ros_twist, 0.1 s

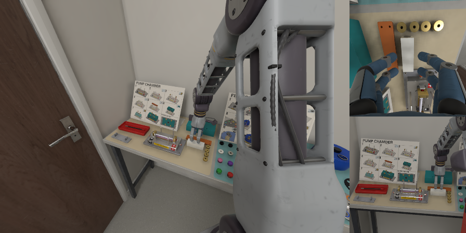R 737 -115 78, 0 0 -100, -76 65 0, 41, tips 18 -29 147, 18 28 147, -18 29 146, -18 -29 147. Base. Head -18 33. Camera 297 162 541, 80 -26 -54, -31 -95 0

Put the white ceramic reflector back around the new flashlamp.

twist: {linear: {x: 0.000, y: -0.001, z: -0.102}, angular: {x: 0.00, y: 0.00, z: 0.09}}
gripper: {position: 0.041}
thumb: {thumb_x: 0.000, thumb_y: 0.000, thumb_z: 0.000}
index: {index_x: 0.000, index_y: 0.000, index_z: 0.000}
middle: {middle_x: 0.000, middle_y: 0.000, middle_z: 0.000}
ring: {ring_x: 0.000, ring_y: 0.000, ring_z: 0.000}
cmd_vel: {linear: {x: 0.000, y: 0.000}, angular: {z: 0.00}}
head: {pan: 0.00, tilt: 0.00}
